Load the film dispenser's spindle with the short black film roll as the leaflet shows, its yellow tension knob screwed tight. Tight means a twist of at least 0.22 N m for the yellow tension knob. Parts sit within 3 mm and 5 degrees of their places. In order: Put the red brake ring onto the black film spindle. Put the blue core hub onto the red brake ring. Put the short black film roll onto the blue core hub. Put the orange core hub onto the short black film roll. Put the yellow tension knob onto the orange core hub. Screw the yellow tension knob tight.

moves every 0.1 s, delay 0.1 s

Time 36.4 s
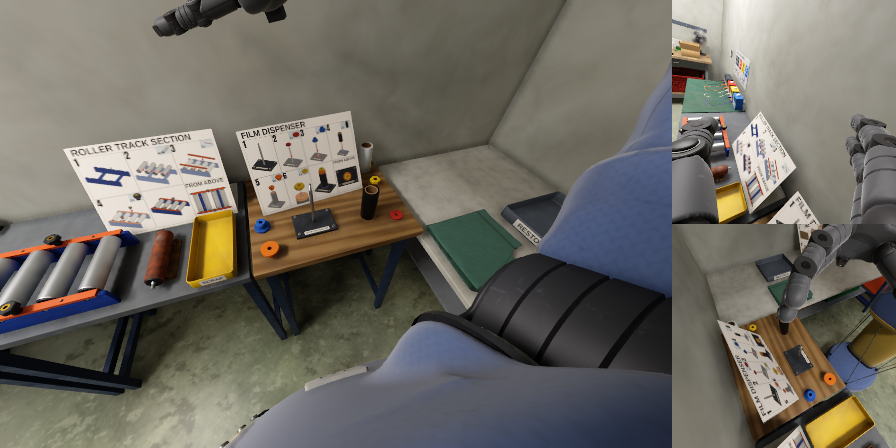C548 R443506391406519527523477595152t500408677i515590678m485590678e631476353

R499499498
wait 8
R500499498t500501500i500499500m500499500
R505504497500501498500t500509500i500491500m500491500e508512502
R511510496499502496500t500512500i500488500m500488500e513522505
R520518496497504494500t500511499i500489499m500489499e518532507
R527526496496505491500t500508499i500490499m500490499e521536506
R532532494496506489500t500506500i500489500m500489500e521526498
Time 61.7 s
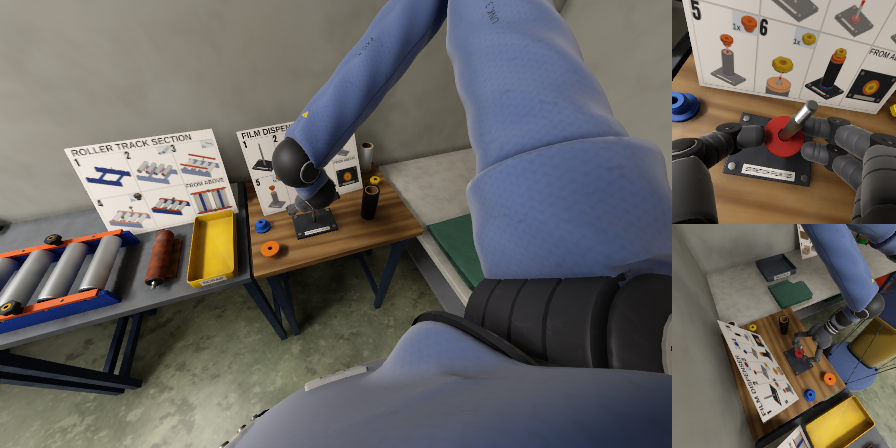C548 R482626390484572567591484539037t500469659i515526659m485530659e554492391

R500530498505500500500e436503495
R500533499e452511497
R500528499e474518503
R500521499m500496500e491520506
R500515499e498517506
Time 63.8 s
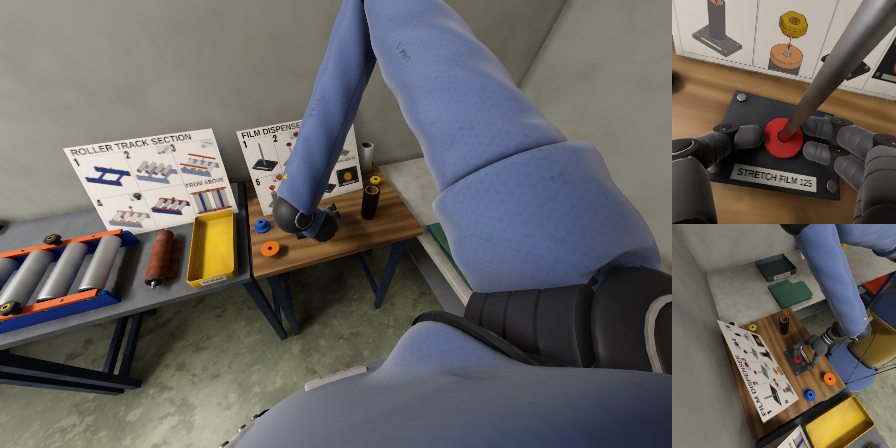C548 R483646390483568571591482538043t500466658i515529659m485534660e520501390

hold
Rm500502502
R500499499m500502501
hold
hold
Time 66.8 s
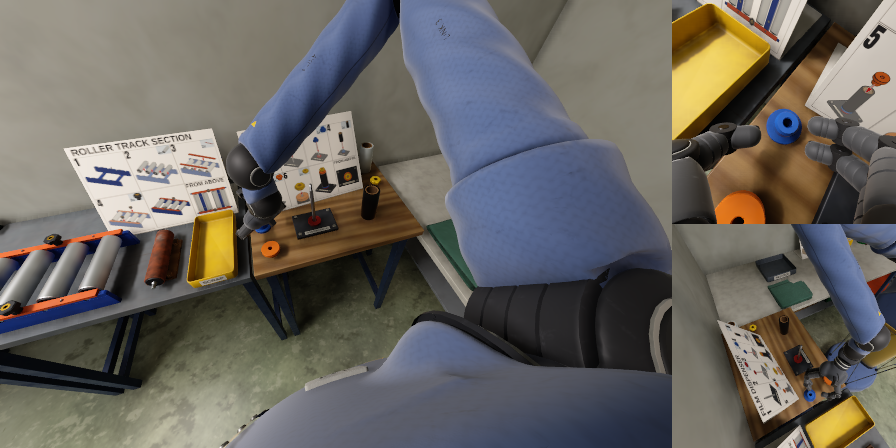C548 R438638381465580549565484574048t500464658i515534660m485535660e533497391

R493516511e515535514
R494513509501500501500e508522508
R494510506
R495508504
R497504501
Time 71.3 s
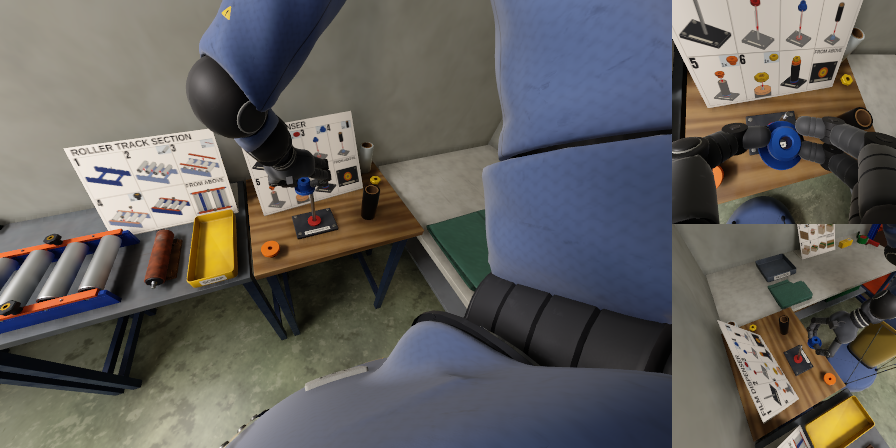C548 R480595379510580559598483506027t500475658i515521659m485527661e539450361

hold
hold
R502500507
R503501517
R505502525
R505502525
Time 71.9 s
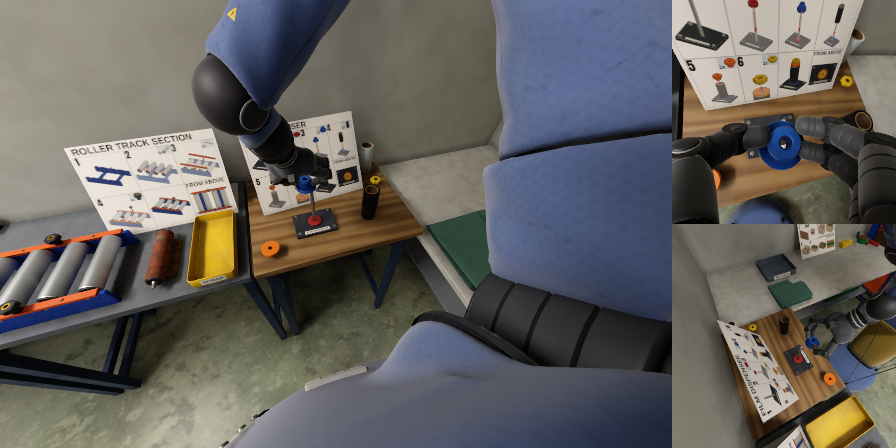C548 R481595383510580559598483506027t500475658i515521659m485527661e542451363

R504506518
R501509508e502509509
R499511502
R499511499
R500514499
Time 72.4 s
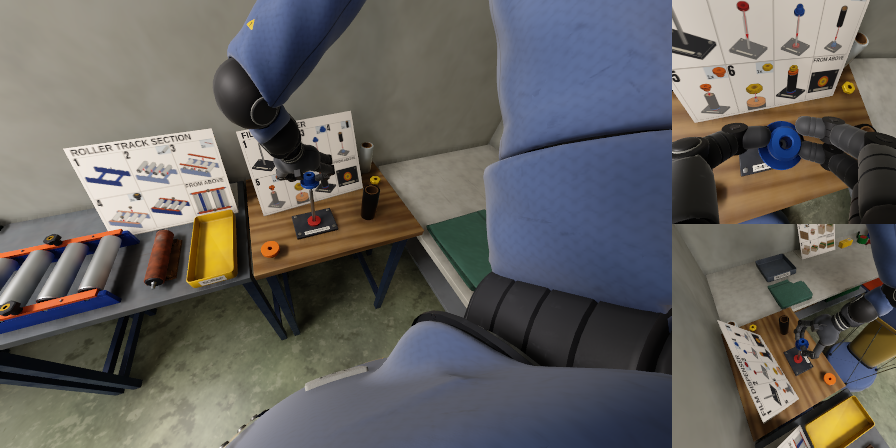C548 R482600391510580559598483506027t500475658i515521659m485527661e545456368

R500517499
R500519499501499500500
R500521498503500500500e477515509
R499526497507500499500
R498531497510500498500
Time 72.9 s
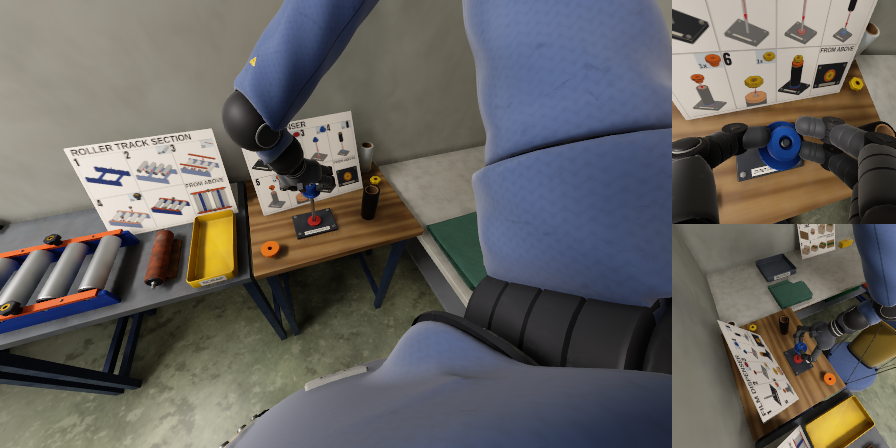C548 R483610392510579561598483506027t500475659i515521659m485526661e537463372

R499535497510500498500i500499500
R499536498509500499500t500504499m500493498e437535503
R500537498506500499500t500505498i500499499e440527495
R500535498i500499499m500492497e454523495
R500528498t500506497i500498499e474522502
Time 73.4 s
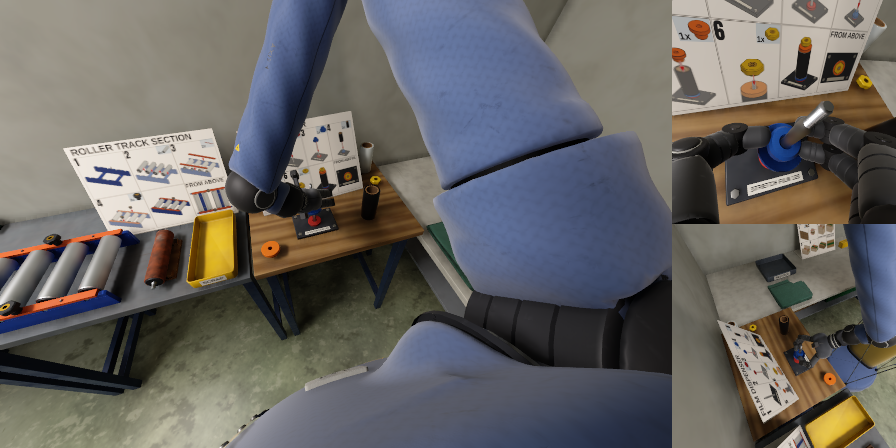C548 R483629392512569572598480503026t500475659i515520659m485527661e505477373

R501521498e488520507
R501515498
R499510498t500505498
R499504498t500506498
Rt500504499i500501501m500493498
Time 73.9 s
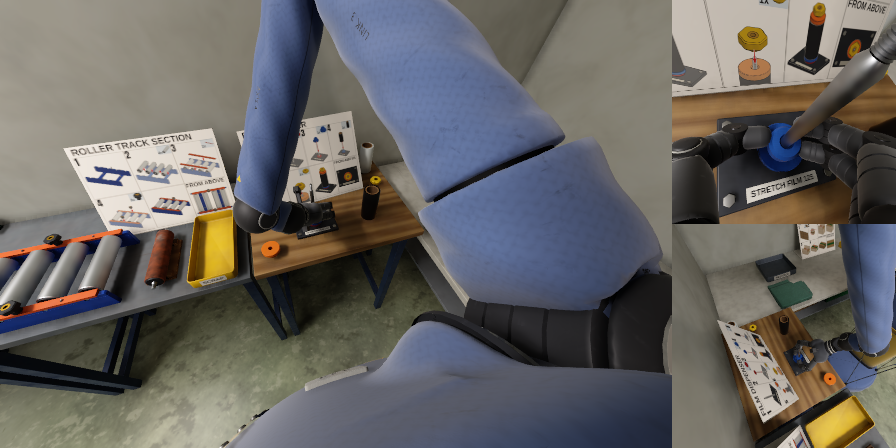C548 R483641392512568572598480503025t500475658i515519658m485527661e495487374

R500499498t500502499i500503501m500494498
hold
hold
hold
Rt500501499m500497499
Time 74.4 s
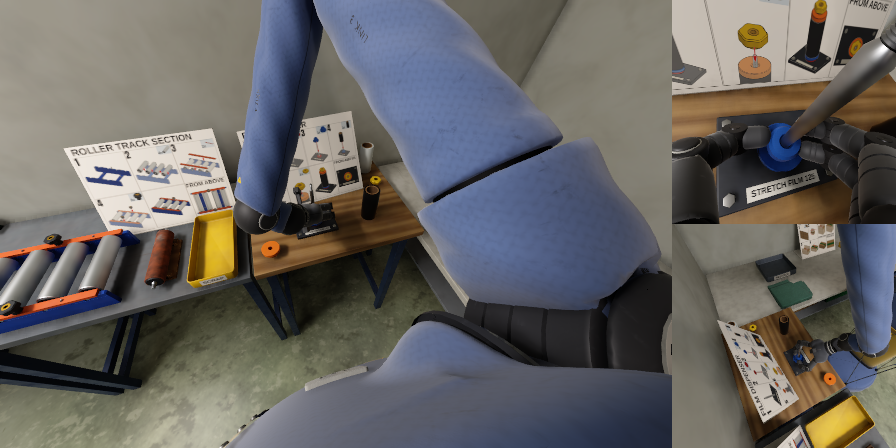C548 R483641392512568572598480503027t500475659i515521659m485527661e495487374

Rt500501500i500499500m500499500
Rt500499500i500501500m500502500
Rt500497500i500503500m500503500
Rt500496500i500505500m500504500
Rt500492500i500510500m500507500
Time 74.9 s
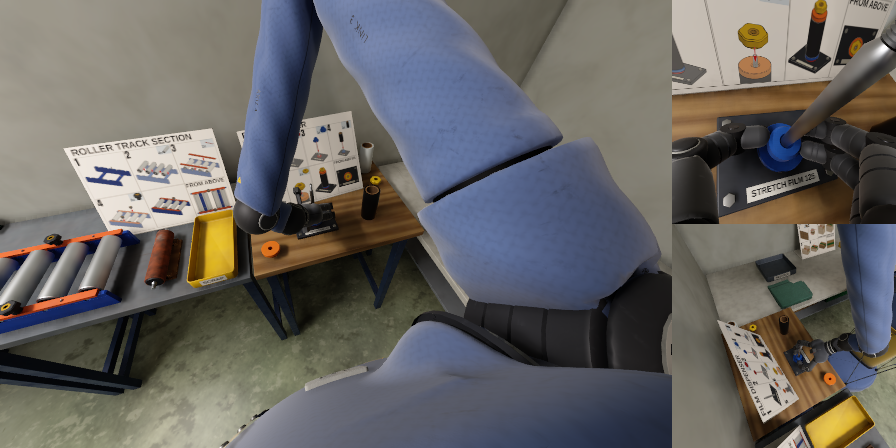C548 R483641392512568572598480503031t500472659i515523659m485529661e495487374

Ri500509501m500504499
hold
hold
hold
Ri500501500
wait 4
R498494490
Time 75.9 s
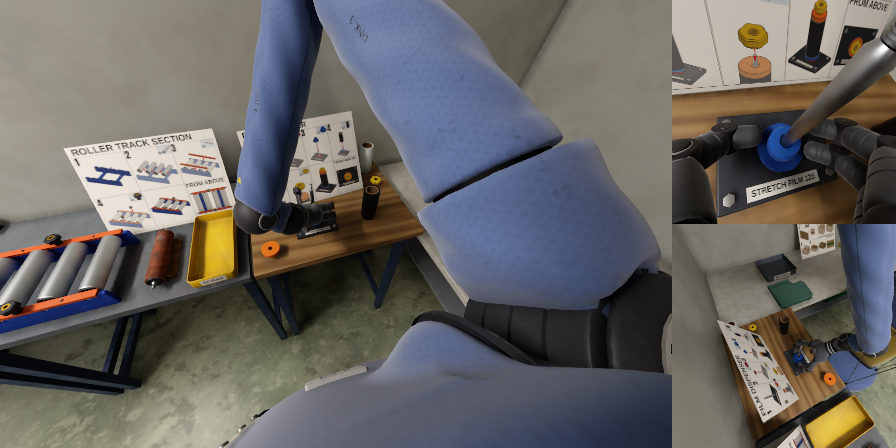C548 R483641392512568572598480503046t500465659i515533660m485534660e495487374

R497490481
R497483475e483484481
R499477475e477470468
R503468480e492461469
R506463485e512461480
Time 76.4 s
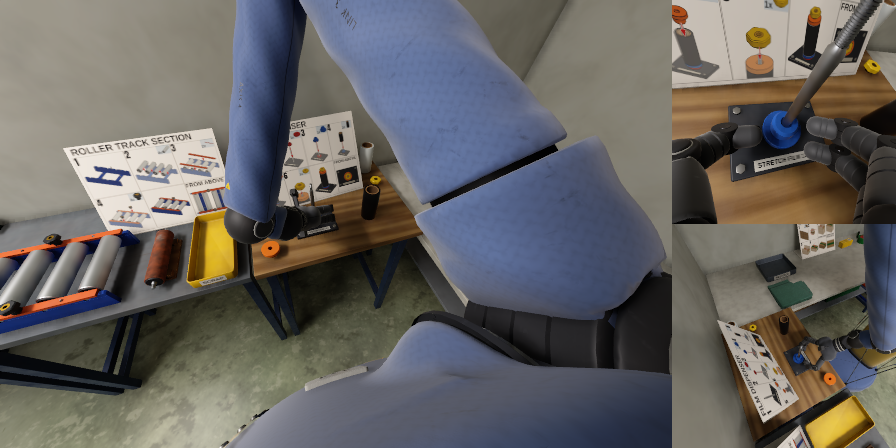C548 R482635382512568572598480503046t500465659i515533660m485534660e486480365

R508469491e521469490
R507478495
R503489497
hold
R498498498
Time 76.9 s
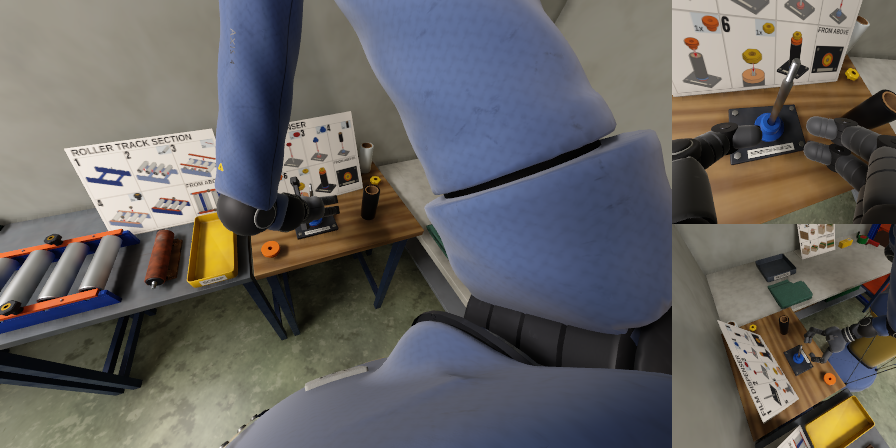C548 R485622378512568572598480503046t500465659i515533660m485534660e491465358

hold
hold
Rt500494507i500507507m500507507
R500499499t500477517i500525517m500524516
Rt500458518i500544518m500543517
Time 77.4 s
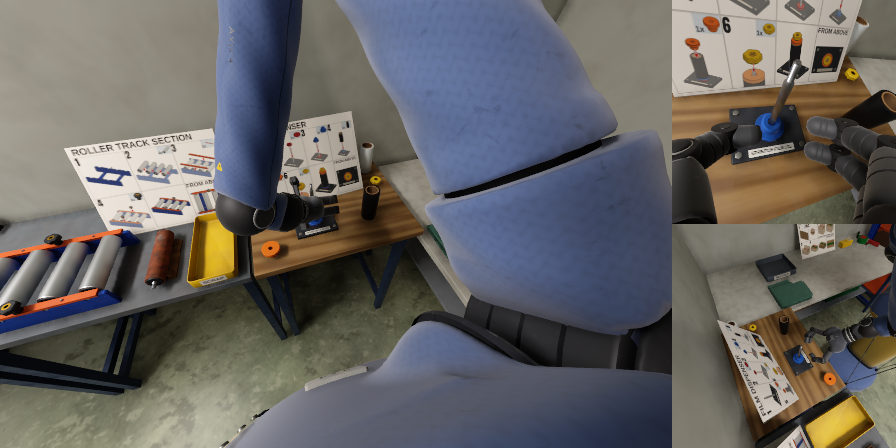C548 R485622378512568572598480503049t500463661i515535662m485536662e492465358

Rt500453509i500546509m500546509
hold
Rt500485498i500513499m500513499
hold
Ri500501500m500501500
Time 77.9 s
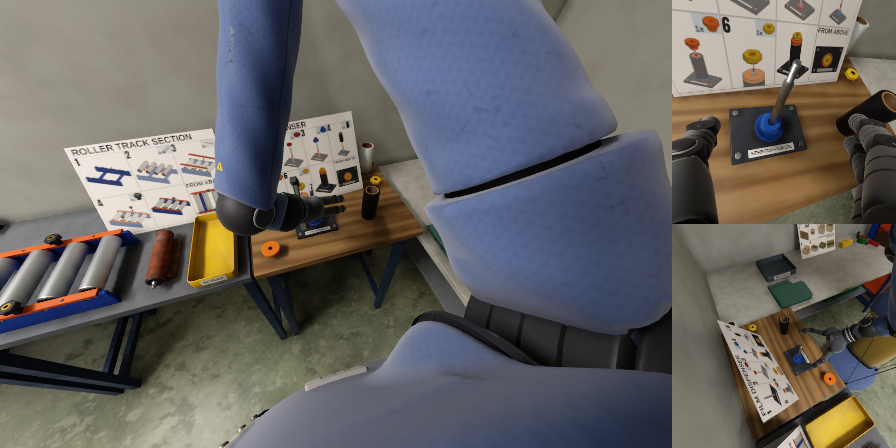C548 R485622378512568572598480503152t500409677i515590678m485590678e492465358

R499498499t500504500i500496500m500496500
R499496502499499500500t500512500i500488500m500488500
R499493506m500489500
R499491510498499501500t500510499i500490499m500490499
R498489513497499501500t500507499i500490499m500490499
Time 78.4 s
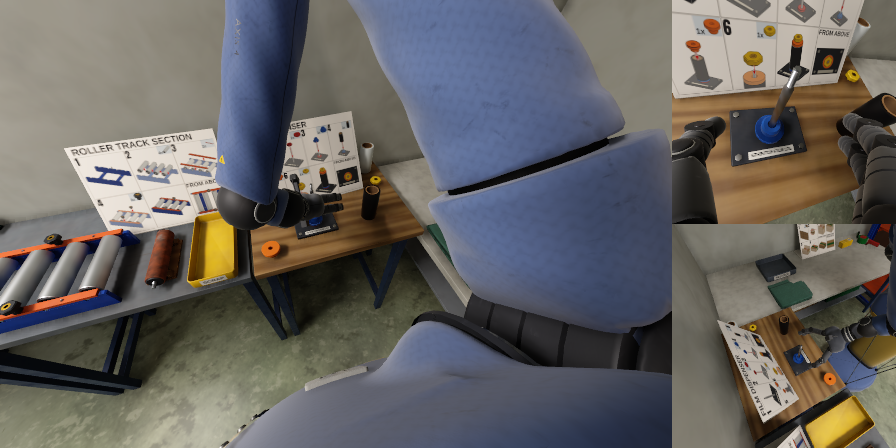C548 R485620380512569571598480504139t500419677i515580679m485580679e496464359

R498486517496499501500t500506500i500489500m500489500
R499484520495499502500t500506500i500488500m500488500
R501482523493498502500t500507500i500488500m500488500e573487513
R504481524492498502500t500507500i500488500m500488500
R507481524492498503500t500508500i500488500m500488500
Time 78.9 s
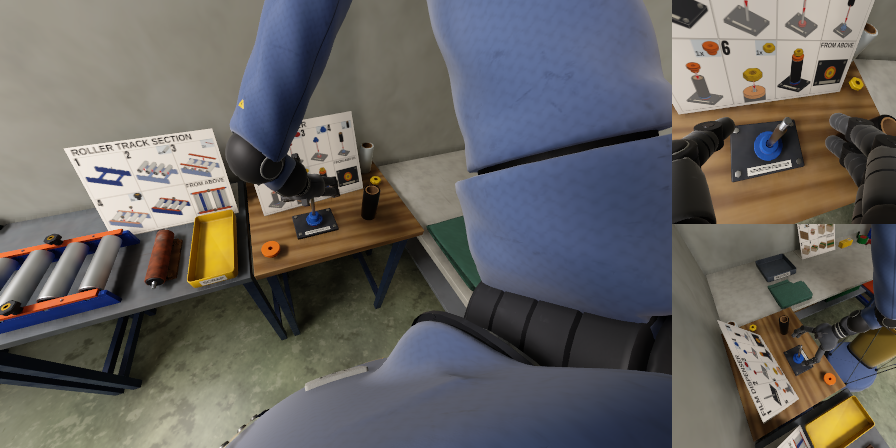C548 R485614390509575565598482507110t500430677i515563678m485562678e524457364

R510481523492498503500t500508500i500495500m500495500
R515482521491497502500t500509500i500495500m500495500
R520485518491497502500t500509500i500496500
R525488513492498502500t500509500m500497500e572508498
R528490509492498502500t500500499i500497500m500497500e566509495
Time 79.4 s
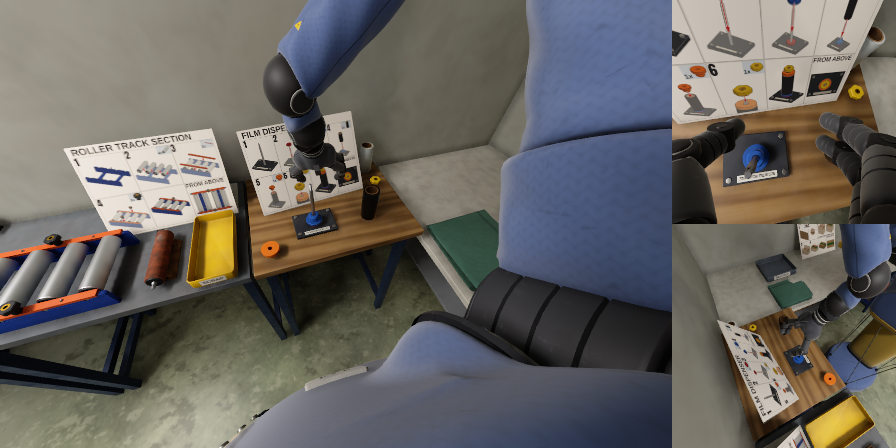C548 R491605402503585553598488514086t500442677i515551678m485551678e564456367

R529492504492498502500t500501500i500499500m500499500e562512494
R530495501493498501500t500502500i500498500m500498500
R530498498493498501500t500508500i500496500m500496500
R530499496493498501500t500501500i500499500m500499500e558527496
R530501493492498501500t500501500i500502500m500501500e562541501
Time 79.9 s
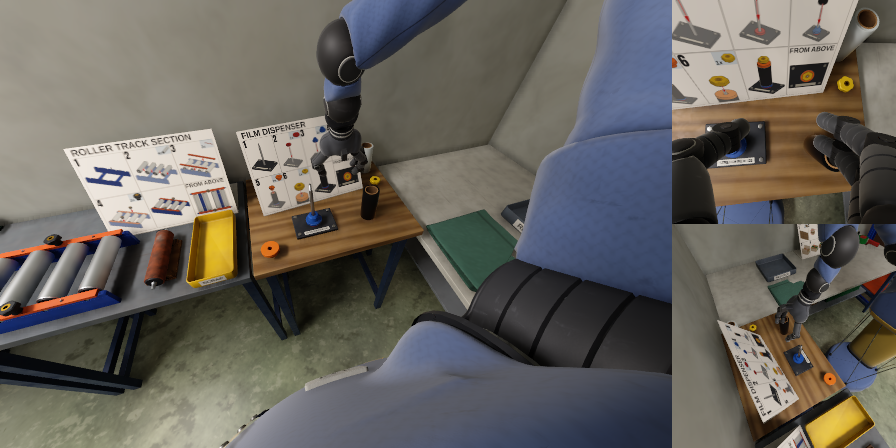C548 R507603404498592540598493519077t500448677i515548678m485548678e596461363

R530502492492499501500t500499500e562550503
R529503491493499500500e557553503
R528503490494499500500m500501500e550553500
R524503490495499500500e542548498
R522503491496499499500e534541497
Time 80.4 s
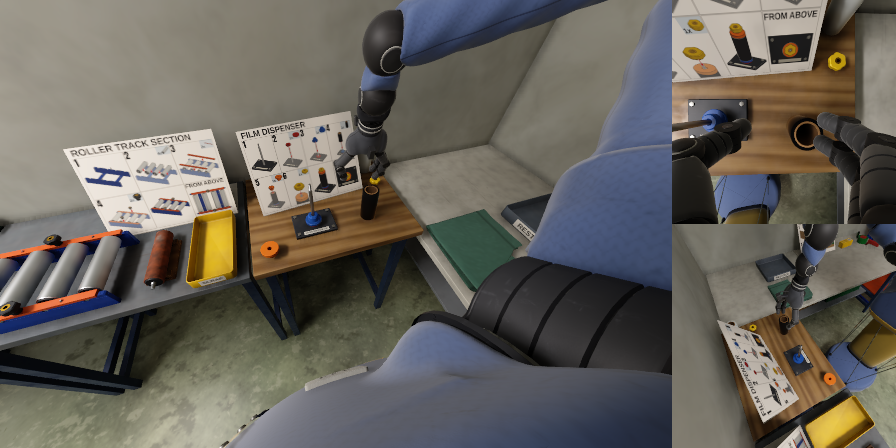C548 R523604400495596528597498523078t500449677i515549678m485549678e627485362

R518502492496499499500
R514501494497499500500
R510501495498500500500
R507501495498500499500
R503499497
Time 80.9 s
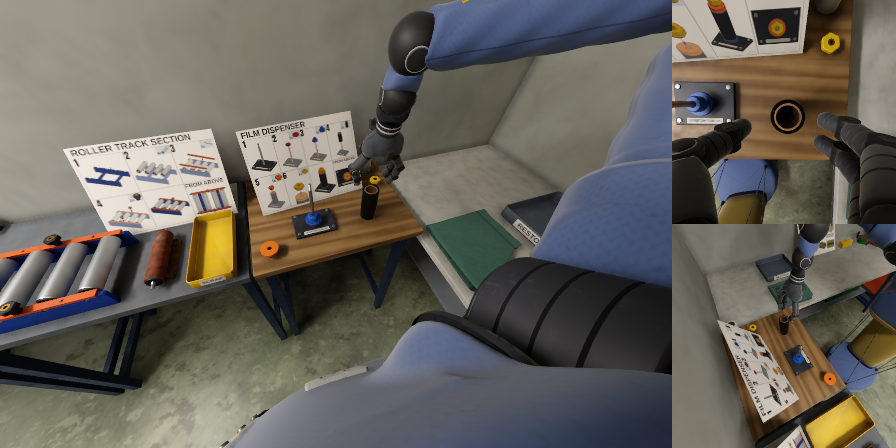C548 R532606397494598521597501525078t500449677i515550678m485549678e640498359

hold
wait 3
R500499499
hold
R500498499
hold
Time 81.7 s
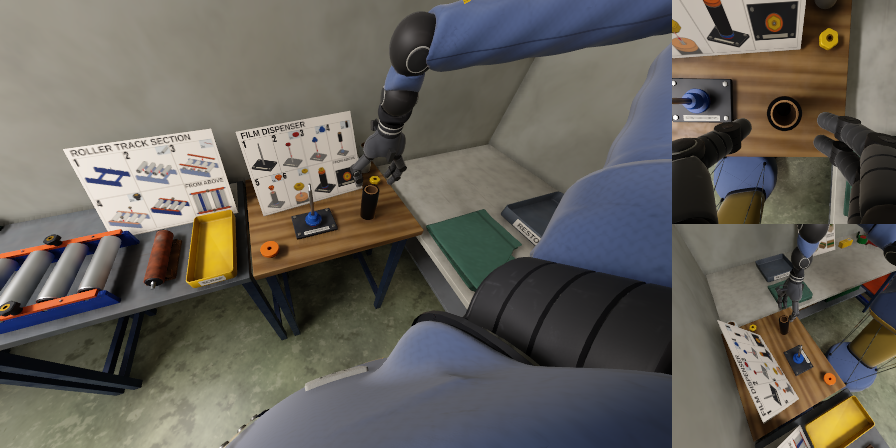C548 R533607396495598520597500525078t500449677i515550678m485549678e640498359

hold
hold
R499507500
R498516502
R497524503
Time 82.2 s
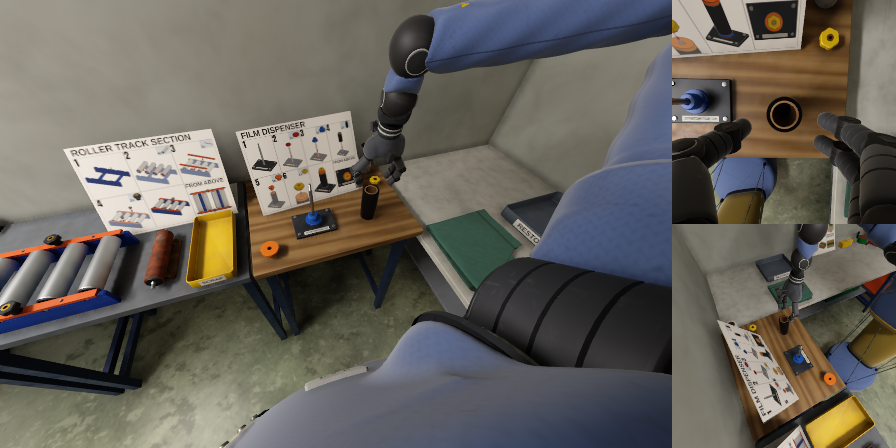C548 R533609397495598520597500525078t500449677i515550678m485549678e640499360

R497527503
R498525503
R498520502e504524507
R498515501e506526506
R499513501e506520504
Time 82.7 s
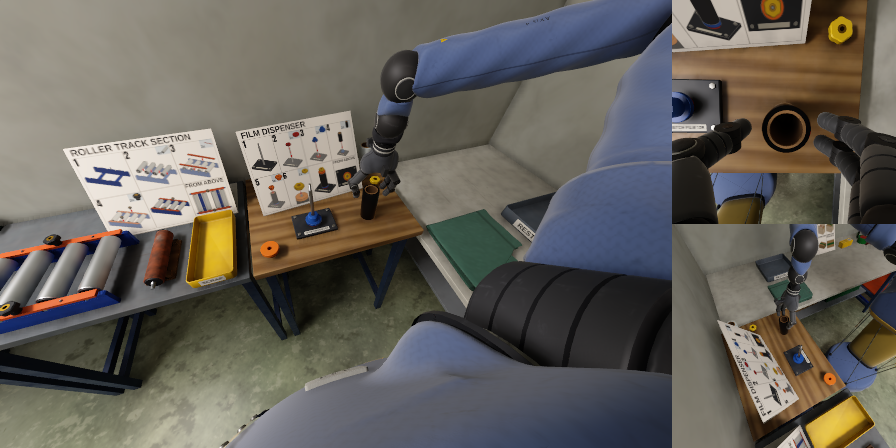C548 R532622399495598520597500525078t500449677i515550678m485549678e637506365

R499507501e504512502
Re503507500
R499498498
hold
hold
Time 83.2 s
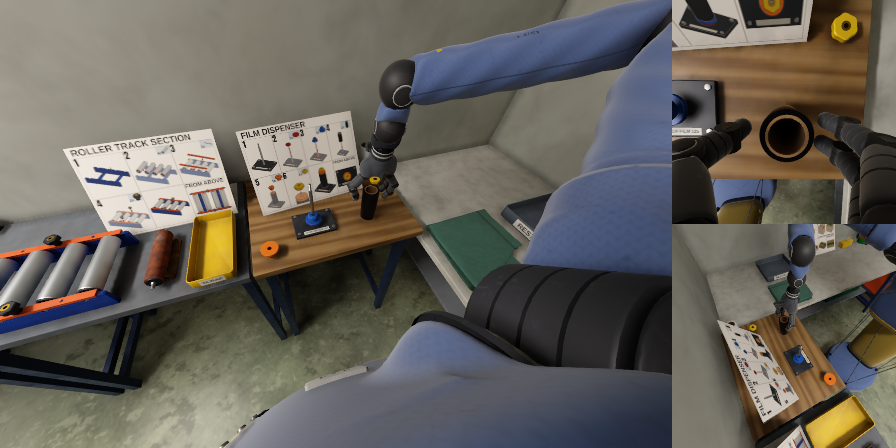C548 R532625400495598520597500525078t500449677i515550678m485549678e637511366

hold
Rt500508500i500492500m500492500
Rt500512500i500488500m500488500
Rt500512500i500488500m500488500
Rt500512500i500488500m500488500
Rt500503500i500498500m500498500
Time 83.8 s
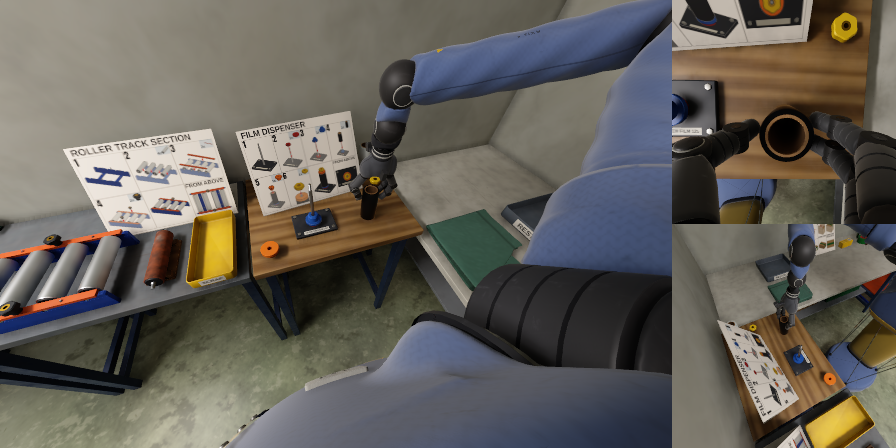C548 R532625400495598520597500525055t500461677i515538678m485538678e638511366

Rt500506498i500496499m500496499
Rt500511497i500492498m500491498
Rt500514496i500490497m500489497
hold
Rt500516496i500488497m500487497
hold
Ri500488498
hold
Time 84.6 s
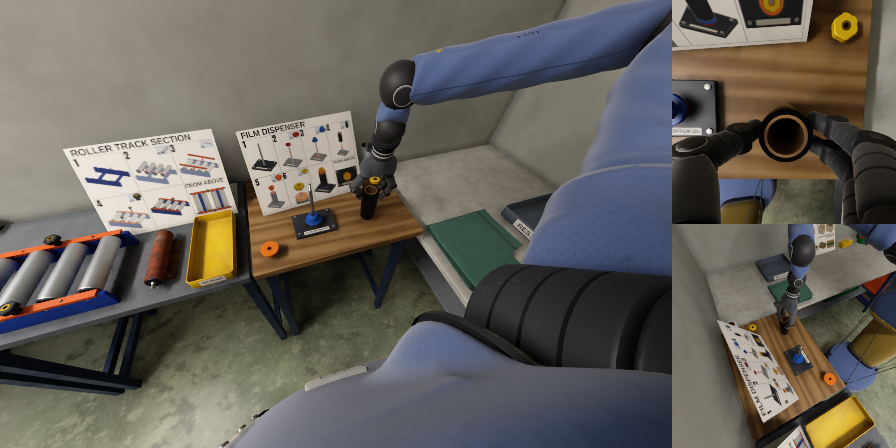C548 R532625400495598520597500525049t500464676i515535678m485536678e637511366

R499493499
R499485498
R494476497
R487469496e495485499
R478464494500499500500e487478502
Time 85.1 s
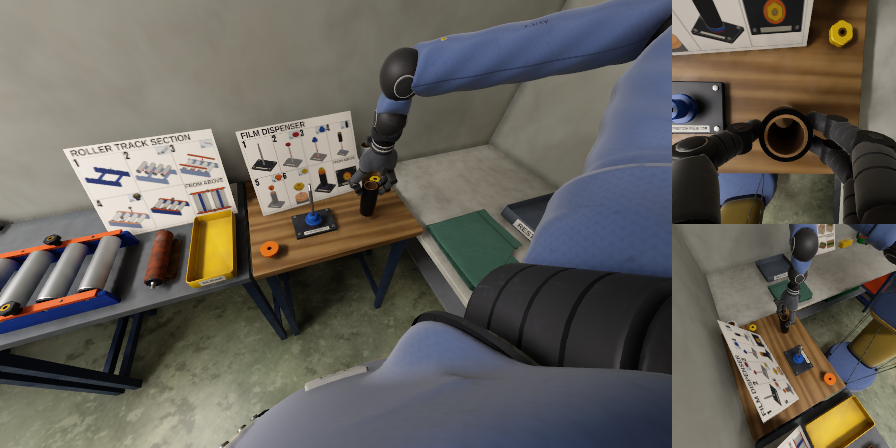C548 R530618399495598520597500525049t500464676i515535678m485536678e637509365

R472460492500498500500e481473503
R469456492500498500500e478470503
R468455492500498500500e477470502
R468455491499498500500e476471501
R468456491499498500500e476472500
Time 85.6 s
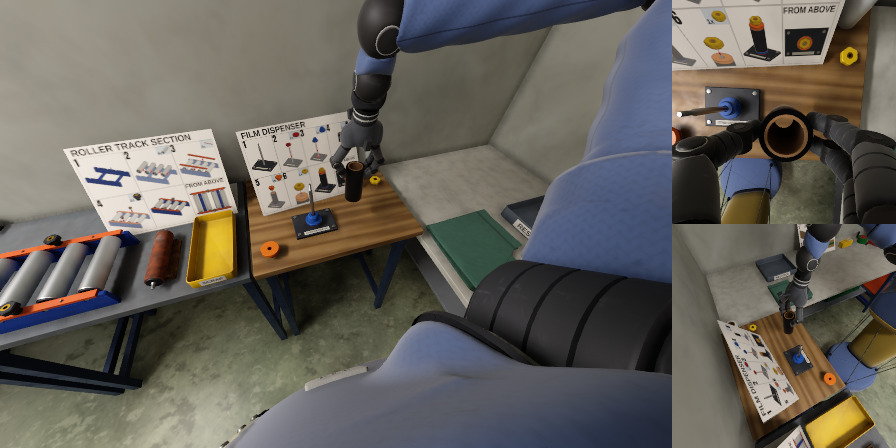C548 R515597396494598520596500528049t500464676i515535678m485536678e626493367

R467455491500498500500e476472499
R466457491500498500500e472464494
R464459491500498500500e471457488
R462460489500497500500e470463490
R462470489500497500500e470476498
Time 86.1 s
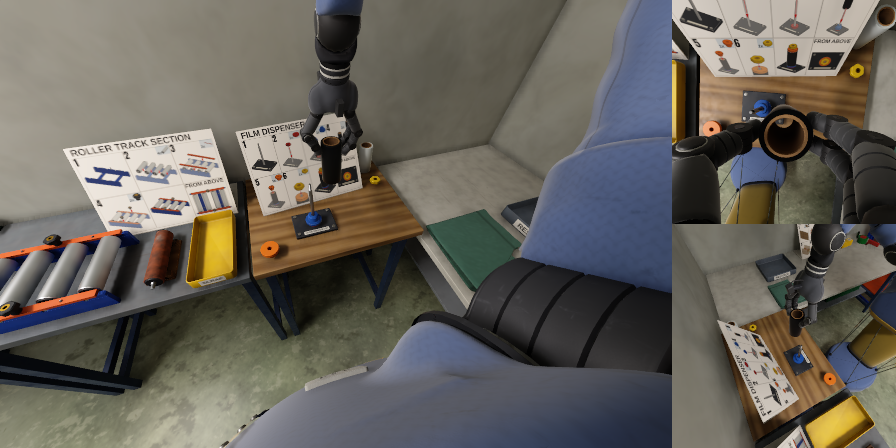C548 R497574392493598520595500532049t500464676i515535678m485536678e610472364

R462487490499497500500e469487505
R469502493e475496509
R482511495500499501500e486503509
R492509497
R499504497
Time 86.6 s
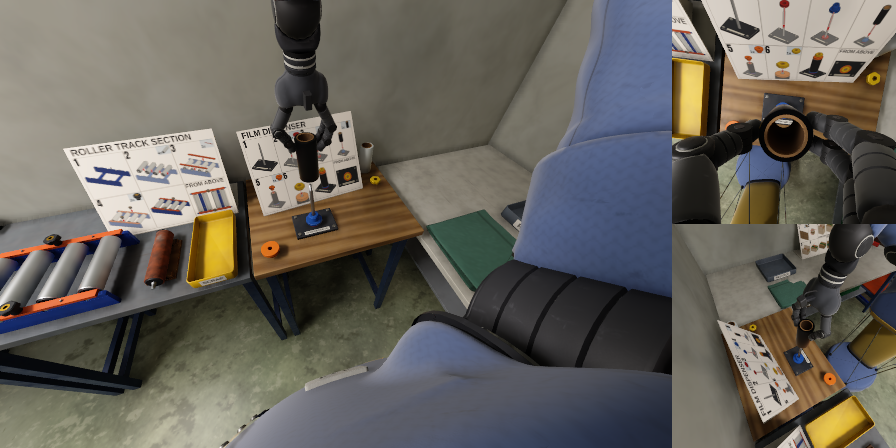C548 R483572388493598519594500535049t500464676i515535678m485536678e595464366

hold
hold
R499498498
hold
R499500498
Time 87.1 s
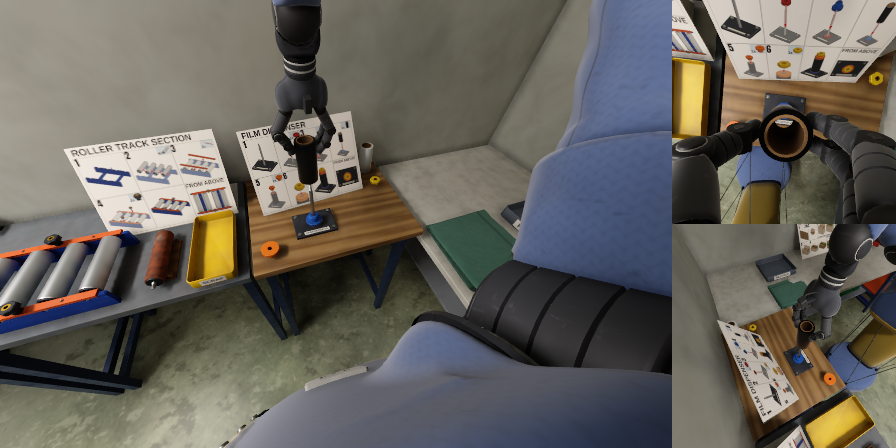C548 R482573388492598519594501535049t500464676i515535678m485536678e594465366

R499507498
R499515499
R500525499
R500533499e497517513
R500539498e495519515
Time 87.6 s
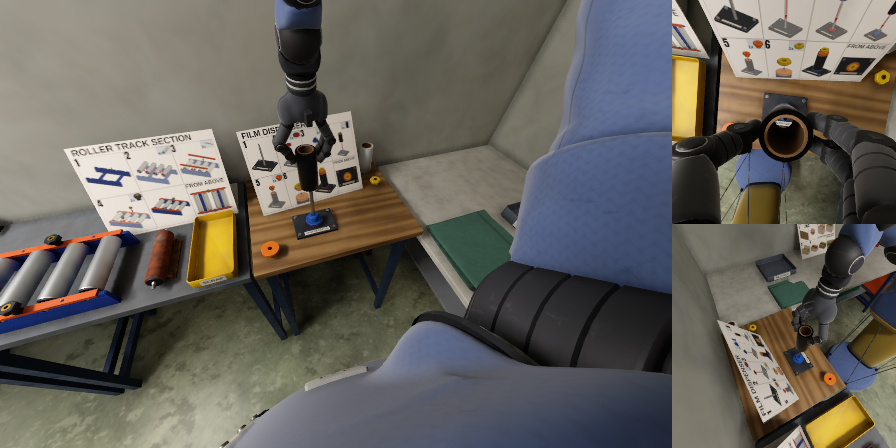C548 R482582388492598519594500535049t500464676i515535678m485536678e593468370

R499541498e494522517
R499542497e494523517
R500540498e494523516
R500532498e496520513
R500524498e497517510
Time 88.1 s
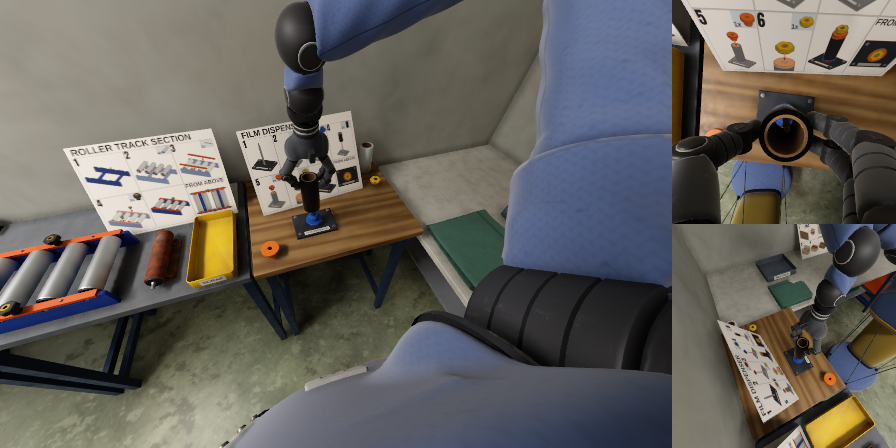C548 R482605388493598519594500535049t500464676i515535678m485536678e588478378

R500517498e499513508
R499512498e500510506
R499510498e500509505
R500511498e500510505
R500510498e500509505
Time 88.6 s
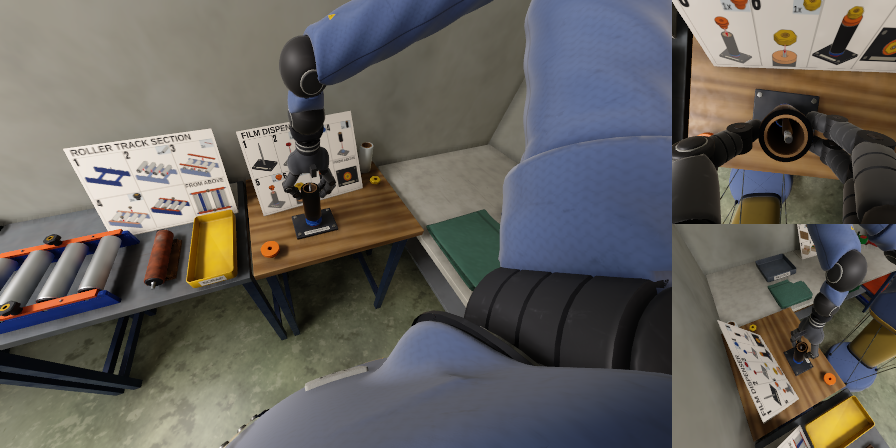C548 R482614388492598519594500535049t500464676i515535678m485536678e585483382

R499509498
hold
R500501498
R500499498
hold
Rt500511497i500491498m500490498
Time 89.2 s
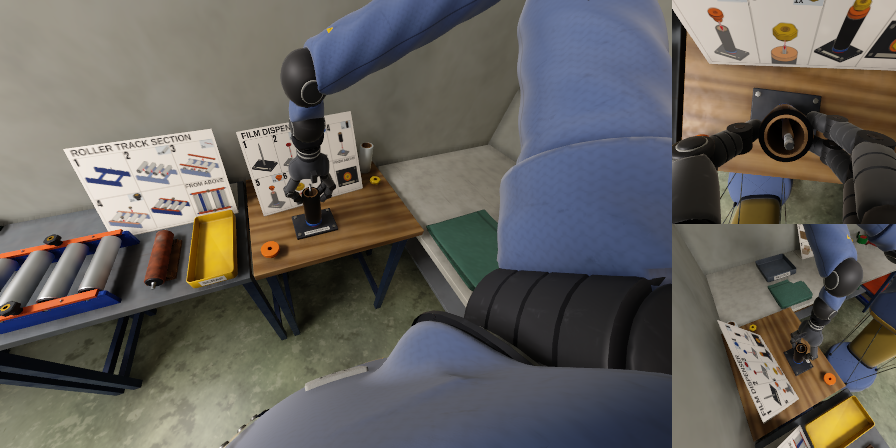C548 R482617388493598520594500535049t500464676i515535678m485536678e584486383

R499499499t500504499i500497499m500497499
Rt500499500i500501500m500501500
Rt500498500i500502500m500502500
Rt500497500i500503500m500503500
Rt500496500i500504500m500504500
Rt500489500i500512500m500511500
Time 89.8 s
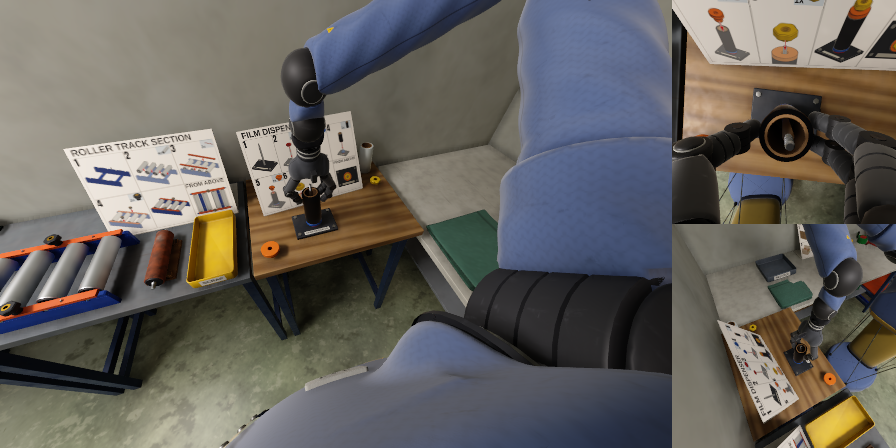C548 R482617388492598520594500535055t500461676i515538678m485539678e584486383

Ri500510500m500509500
hold
Rt500497500
hold
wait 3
R500490497t500501500i500499500m500499500
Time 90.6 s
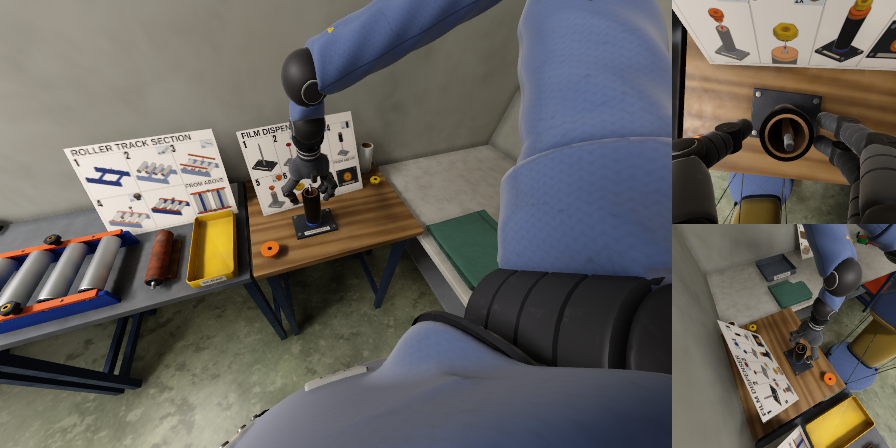C548 R482617388492598519594500535075t500450676i515548678m485548678e585486383

R501480495
R502472493
R501467494e509483487
R500462495
R497460494
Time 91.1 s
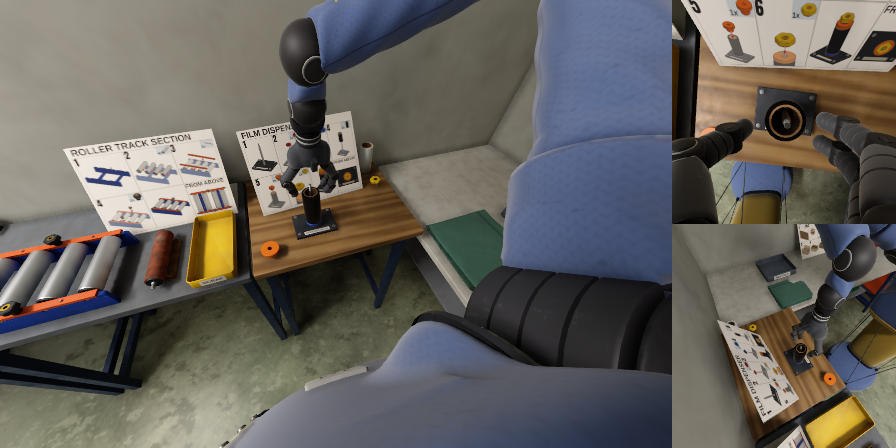C548 R483605386492598520594501535074t500451676i515548678m485547678e588480379

R488470485503501499500
R477483474506502500500e468478495
R469499465508502500500e449479498
R467510461508503500500e436484501
R469517462508503500500e429492503
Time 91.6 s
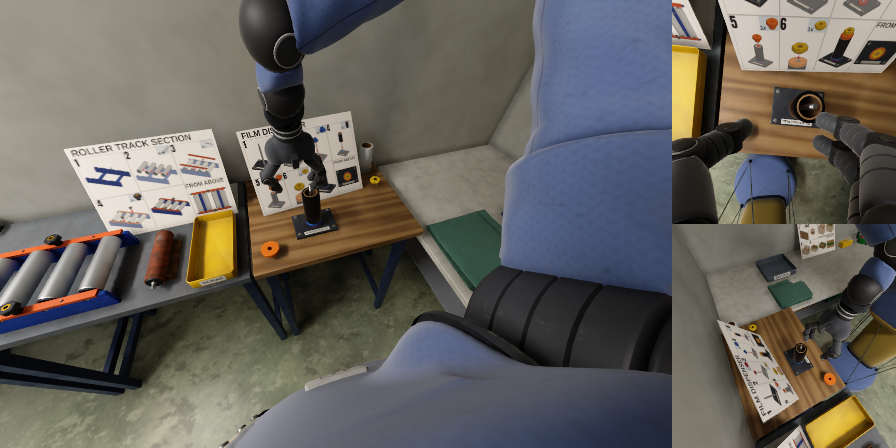C548 R473596375493596529595498532074t500451676i515548678m485547678e576468375

R471520465508502500500e428502506
R474524468508502500500e426507504
R477527471508503500500e423508499
R479529474508503500500e423509495
R481530477508502500500e423513491
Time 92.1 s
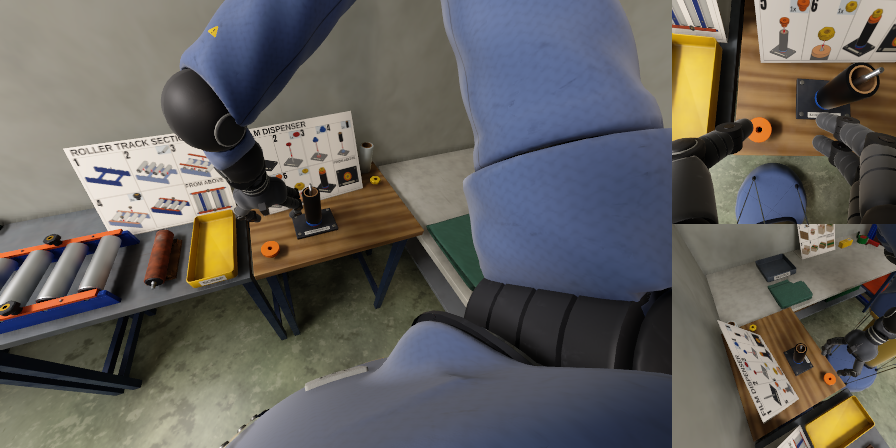C548 R459608359495590543596493526074t500451676i515548678m485547678e535466375

R483532479508502500500e423517487
R485532481508502500500
R487532483507502500500
R490526487506502500500e442515478
R494518491504501500500e455500471
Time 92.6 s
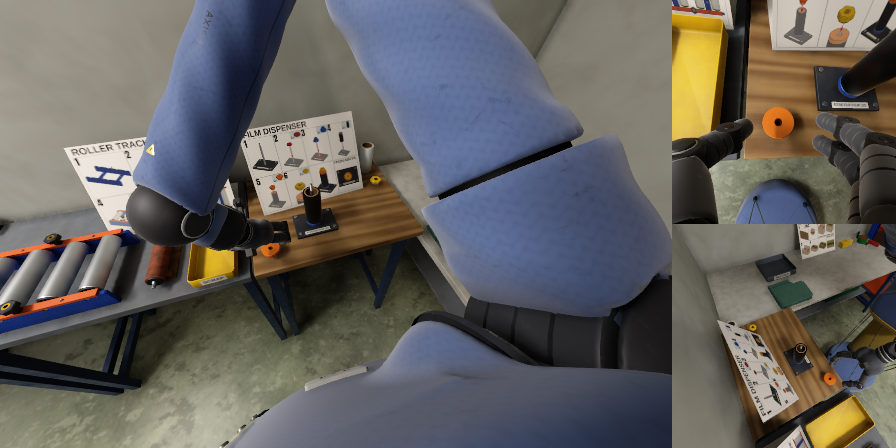C548 R451626349497584555597489521074t500451676i515548678m485547678e494476367

R497508494e476495479
R499502497501500500500e493499494
hold
hold
hold
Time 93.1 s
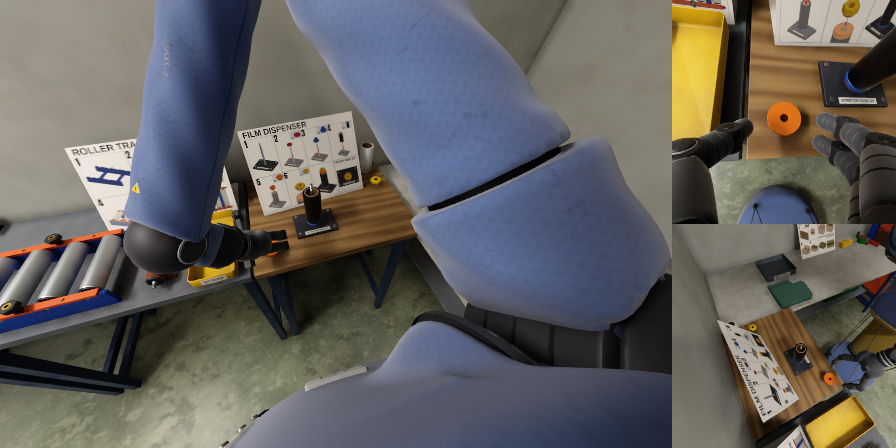C548 R450630348498582557597489520074t500451676i515548678m485547678e480475358

hold
R499504502e498498497
R500510506e497502499
R499515509e498512507
R500518511e500518513
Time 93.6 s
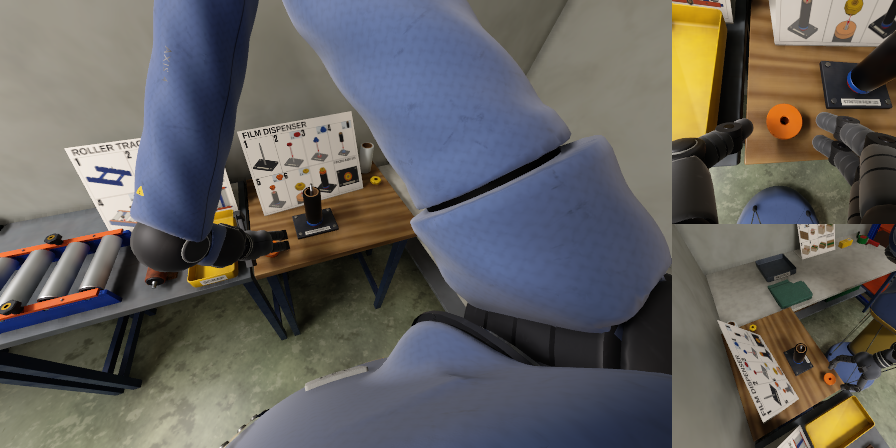C548 R450633350498582557597489520074t500451676i515548678m485547678e479475357

R499516511
R500513509
R499510506500500500500
R499508505
R500505502
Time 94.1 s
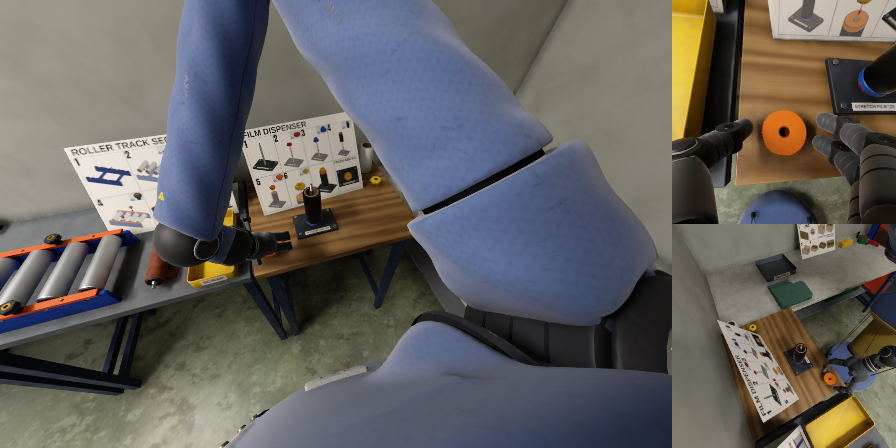C548 R450641356498582557597488520074t500451676i515548678m485547678e479483362

R500501500
hold
hold
Rt500504500i500496500m500496500
Rt500512500i500488500m500488500
Rt500512500i500488500m500488500
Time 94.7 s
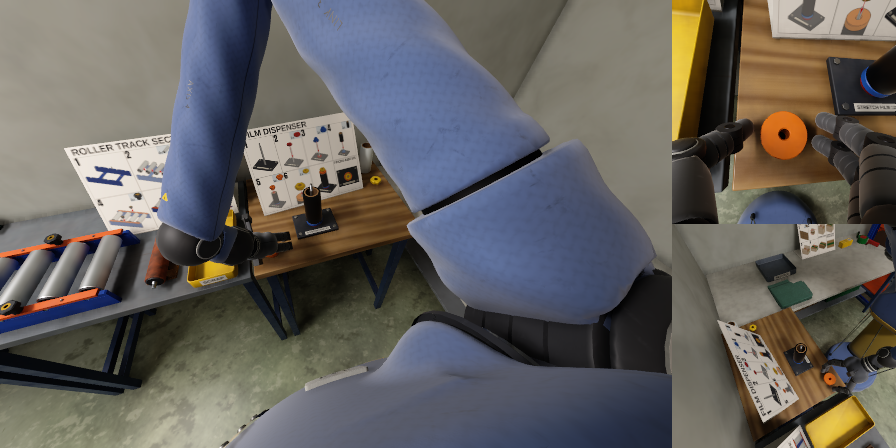C548 R450642356498582557597488520070t500453676i515546678m485545678e479484363

Rt500511500i500489500m500489500
Rt500503500i500498500m500498500
Rt500506499i500497499m500496499
Rt500510497i500495498m500492498
Rm500491498
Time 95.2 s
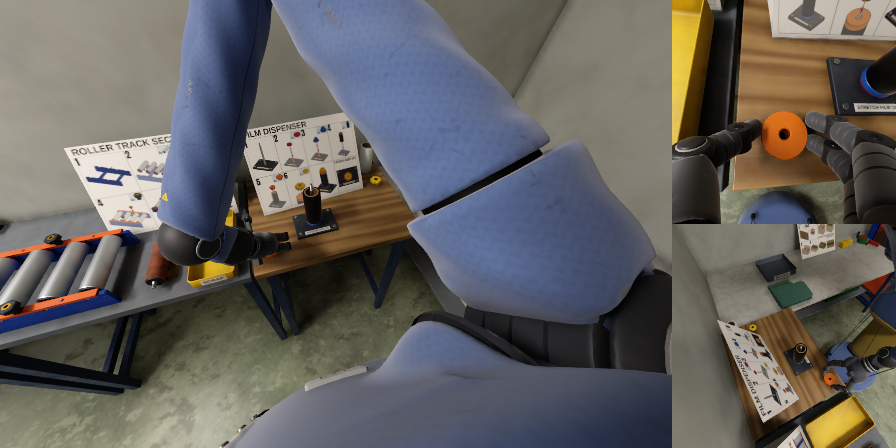C548 R450642356498582557597488520050t500464676i515534677m485538678e479484363

Rt500511498i500494499m500488498
Rm500487498
Ri500496500m500486498
Rt500510498m500485497
Ri500497500m500484497
R499498499
R500491499
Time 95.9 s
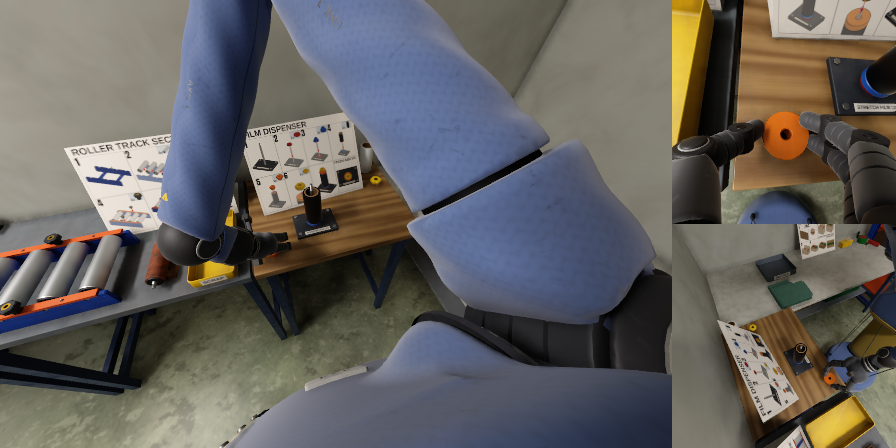C548 R450642356498582557597488520044t500466676i515527676m485538678e479484363

R501483499
R504476502500502500500
R509472506500505500500e523477499
R514466510500508500500e529471498
R517462513500510499500e535469499
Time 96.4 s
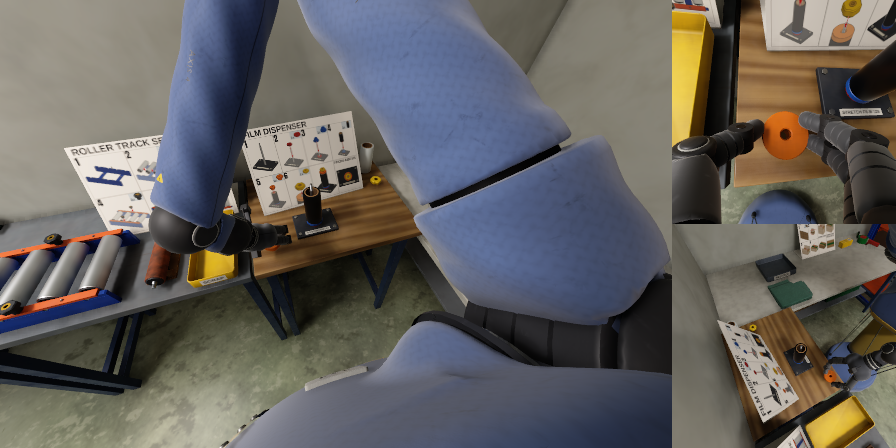C548 R452633358500582557598489516044t500465676i515526677m485538678e486476362

R519459515500511499500e540470499
R520459516500512500500e542471498
R520458516500512500500e542472496
R520458516500512499500e541473494
R520459515500514499500
